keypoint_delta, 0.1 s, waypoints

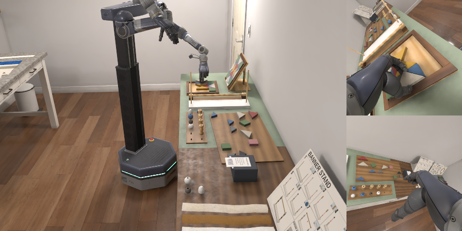R -46 472 1841, 3 100 -2, 80 -3 -59, 96, tips 15 -12 123, 21 106 124, 4 106 125, -13 107 122, -28 104 102. L 187 964 2476, 0 100 0, 6 0 100, 38, tips 15 -20 124, 24 -73 125, 6 -73 125, -10 -42 56, -22 -41 51. Base. Camera 1009, -2 46 89, 100 4 0

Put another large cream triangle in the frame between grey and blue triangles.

R500500501498499497499500499t500500500 L500505516499504454501492483t501488498i499506499m500506499r500501501l500500500 B500500500
